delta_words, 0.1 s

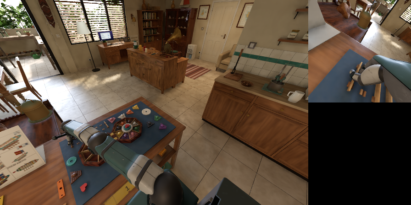R -622 782 492, 2 95 -31, -60 26 76, 0, tips 42 51 116, 20 45 120, 5 40 64. Base. Camera 1650, 0 61 79, 100 0 0

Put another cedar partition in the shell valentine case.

R left 1 near 1t496501500i500500500m500500500 B500500500
